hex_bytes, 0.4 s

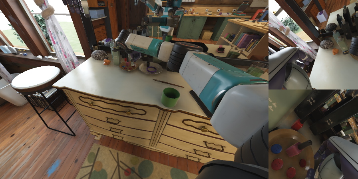R 5 344 653, 23 97 -6, 25 0 97, 10, tips 18 27 104, 17 68 105, 6 36 87, -8 31 79, -18 33 70. L -171 24 416, 0 100 0, 51 0 -86, 93, tips 15 10 122, 21 -103 119, 4 -105 123, -13 -106 119, -28 -102 98. Camera 1262, 0 68 73, 100 0 0

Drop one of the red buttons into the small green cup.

84D8348787EC7DB80DE318008008008008008008008008008008008008008008007FF8008008008007FF000800800800800800800800800800800800800800800800
